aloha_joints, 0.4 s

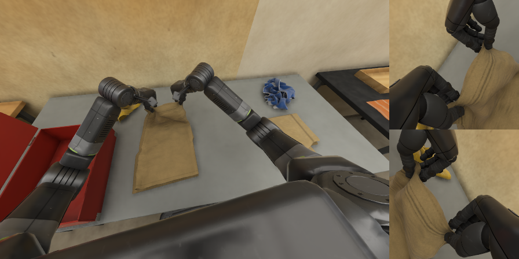R joints 49 21 -41 99 37 -79 11, 545 -65 147, 10 0 -99, 82 56 8, 0, tips 18 40 123, 22 55 127, 3 48 126, -13 47 121, -28 49 109. L joints 48 21 -41 102 34 -82 16, 534 64 147, 9 0 -100, -85 51 -8, 2, tips 16 -34 124, 22 -52 126, 4 -49 126, -13 -48 122, -27 -49 109. Torso joints 316. Base. Head -14 54. Camera 75 -18 595, 54 -14 -83, -25 -97 1
[0.831, 0.366, -0.713, 1.775, 0.597, -1.424, 0.278, 0.02, 0.016, -0.034, 0.124, 0.022, -0.052, 0.126, 0.004, -0.049, 0.126, -0.013, -0.048, 0.122, -0.027, -0.049, 0.109, 0.851, 0.367, -0.708, 1.719, 0.649, -1.380, 0.195, 0.00, 0.018, 0.040, 0.123, 0.022, 0.055, 0.127, 0.003, 0.048, 0.126, -0.013, 0.047, 0.121, -0.028, 0.049, 0.109, 0.316, 0.000, 0.000, 0.000, -0.249, 0.950]

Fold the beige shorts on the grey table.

[0.808, 0.398, -0.700, 1.944, 0.577, -1.503, 0.347, 0.00, 0.021, -0.076, 0.102, 0.018, -0.025, 0.112, 0.005, -0.036, 0.119, -0.012, -0.047, 0.121, -0.027, -0.049, 0.109, 0.829, 0.404, -0.696, 1.890, 0.628, -1.459, 0.265, 0.00, 0.021, 0.076, 0.102, 0.018, 0.026, 0.113, 0.006, 0.035, 0.118, -0.012, 0.048, 0.121, -0.028, 0.049, 0.109, 0.316, 0.000, 0.000, 0.000, -0.249, 0.950]
